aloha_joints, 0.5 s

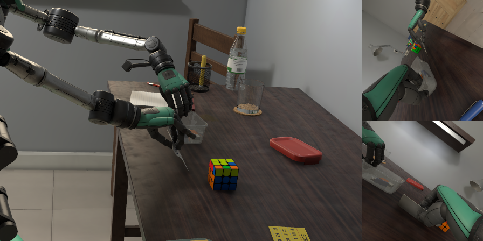R joints 83 102 -104 123 -36 -26 123, 505 -410 808, 56 2 -83, 83 -5 56, 0, tips 15 36 124, 21 49 125, 4 48 125, -12 45 121, -28 89 109. L joints 80 0 -71 52 95 -48 -69, 605 -186 791, 27 -25 -93, 16 96 -21, 0, tips 15 -36 124, 21 -51 125, 5 -50 123, -12 -51 121, -29 -49 110. Torso joints 167. Camera -55 -1638 1343, 40 85 -33, 92 -39 9
[1.397, -0.008, -1.244, 0.905, 1.665, -0.843, -1.200, 0.00, 0.015, -0.036, 0.124, 0.021, -0.051, 0.125, 0.005, -0.050, 0.123, -0.012, -0.051, 0.121, -0.029, -0.049, 0.110, 1.449, 1.778, -1.811, 2.138, -0.628, -0.447, 2.155, 0.00, 0.015, 0.036, 0.124, 0.021, 0.049, 0.125, 0.004, 0.048, 0.125, -0.012, 0.045, 0.121, -0.028, 0.089, 0.109, 0.167]

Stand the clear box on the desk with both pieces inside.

[1.395, -0.010, -1.242, 0.900, 1.666, -0.842, -1.205, 0.05, 0.015, -0.033, 0.125, 0.021, -0.054, 0.126, 0.005, -0.054, 0.124, -0.012, -0.053, 0.122, -0.030, -0.052, 0.110, 1.433, 1.767, -1.859, 2.163, -0.693, -0.540, 2.182, 0.03, 0.015, 0.033, 0.124, 0.021, 0.055, 0.127, 0.004, 0.051, 0.125, -0.013, 0.049, 0.121, -0.028, 0.092, 0.108, 0.167]
